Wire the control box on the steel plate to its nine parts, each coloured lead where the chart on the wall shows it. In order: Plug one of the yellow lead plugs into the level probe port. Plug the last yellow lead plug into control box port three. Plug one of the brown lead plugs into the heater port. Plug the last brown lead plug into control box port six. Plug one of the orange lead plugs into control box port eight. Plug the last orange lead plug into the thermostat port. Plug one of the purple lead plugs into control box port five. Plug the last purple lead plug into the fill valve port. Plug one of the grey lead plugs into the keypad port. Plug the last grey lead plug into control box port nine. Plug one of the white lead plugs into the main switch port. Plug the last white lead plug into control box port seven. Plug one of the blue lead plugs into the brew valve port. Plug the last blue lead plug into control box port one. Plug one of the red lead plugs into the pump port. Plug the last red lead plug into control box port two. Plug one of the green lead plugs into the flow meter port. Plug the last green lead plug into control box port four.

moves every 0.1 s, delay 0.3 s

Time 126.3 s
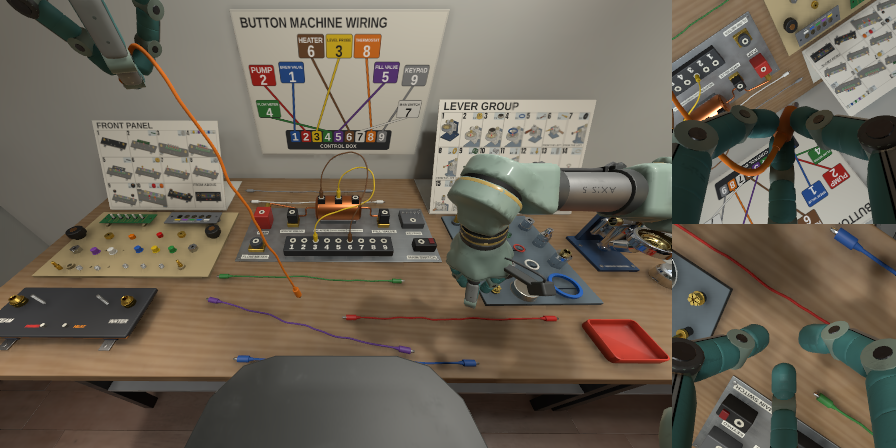C543 R567600311529596500404529501024t500480647i517510647m483510647e618542297 L449512319472586542404474489009t500513644i509493645m490492645e404484271 E500542

hold
R501499499 L520502502500502499500
L541506506499505498500
R503499499 L559509510499507497500
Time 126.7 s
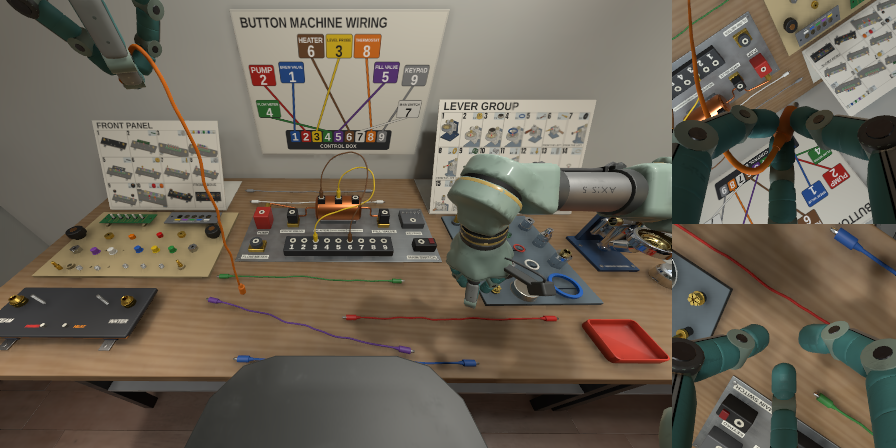C543 R567600311529596500404529501024t500480647i517510647m483510647e618542297 L449512319472586542404474489009t500513644i509493645m490492645e404484271 E500542

L566510511499508496500
R504499500 L566510511499508496500
L565510510499508496500
R502498499 L564510510499507496500
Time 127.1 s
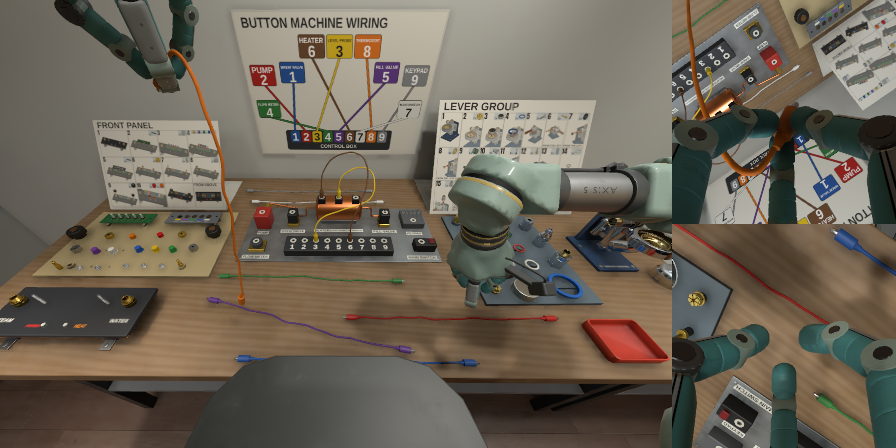C543 R567600311529596500404529501024t500480647i517510647m483510647e619542297 L459513321474587542403475493009t500513644i509493645m490492645e410484277 E500542

R502498499 L564510511499507496500
L564510511499508496500
R502499499 L564510511499508495500t499496498
R502499499 L564511511499508495500t499496498
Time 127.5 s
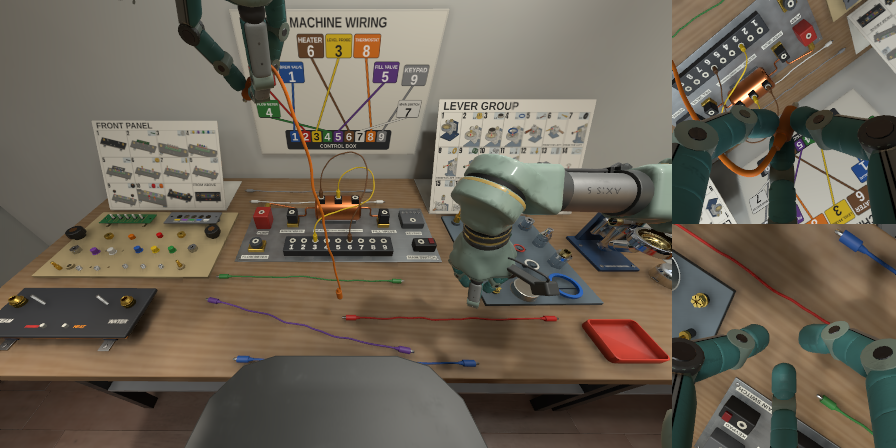C543 R568600311529596500404529501024t500480647i517510647m483510647e619542296 L480517325481588543402479502009t500513644i509493645m490492645e425485287 E500542

R502499499 L564512511499508495500t499496498
R502498499 L562515511499509495500t499496498
R502498499 L559520510499510495500t499496498
R502498499 L547531508498506497500t499496498e537529521
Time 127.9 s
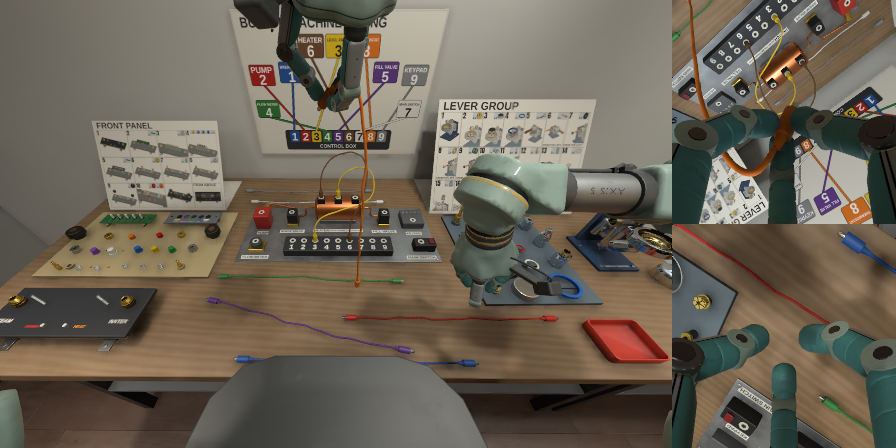C543 R569600311529596500404529501024t500480647i517510647m483510647e620542295 L502521329489590542402483510009t500513644i509493645m490492645e442488294 E500542

R502499499 L531542506498502499500t499496498
L505550502497498501500t499496498
R501499499 L481551499497497502500t499496498
R501498499 L461549497496495503500t499496498
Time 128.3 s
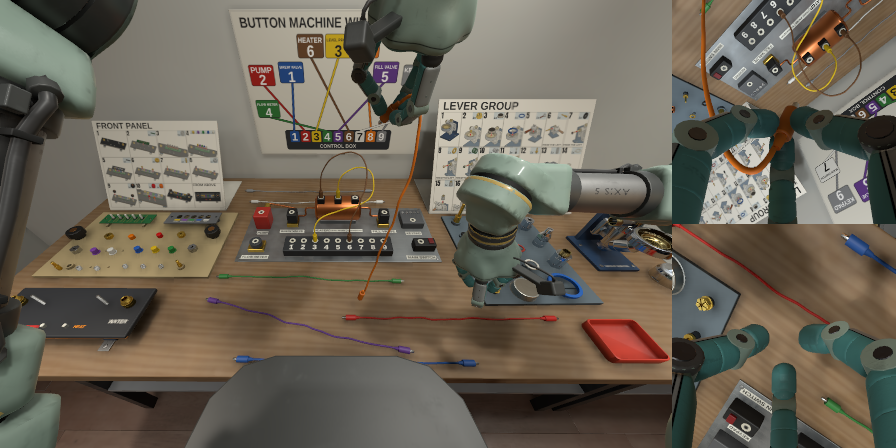C543 R570600311529596500404529501024t500480647i517510647m483510647e620542294 L522527333497591542403488520009t500513644i509493645m490492645e456494300 E500542

R501498499 L451545496495493504500t499496498
R502498499 L446542496494492505500t499496498
L445539496494492505500t499496498
R503499499 L444538496494492505500t499496498
